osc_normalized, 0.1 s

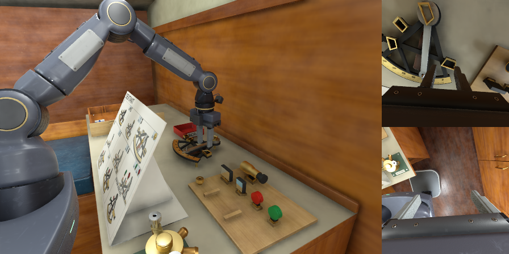R 300 -353 395, 0 0 -100, 0 -100 0, 110. L 543 378 81, 0 1 -100, 53 -85 -1, 38. Base. Camera 365 -324 406, 17 92 -34, 98 -19 -3

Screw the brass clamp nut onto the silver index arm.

[-0.001, -0.003, 0.000, 0.000, 0.000, 0.000, -1.00, -0.054, -0.156, -0.001, -0.005, -0.006, 0.054, 0.31, 0.000, 0.000, 0.000]
